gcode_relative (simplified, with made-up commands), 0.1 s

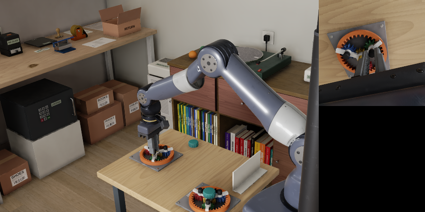R 619 192 858, 0 0 -100, -36 93 0, 14. Base. Camera -570 826 1670, 79 -44 -43, -52 -85 -7

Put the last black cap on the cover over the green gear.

G91 G1 X0.1 Y0.0 Z-2.1 A0.0 B0.0 C0.0 S0.0
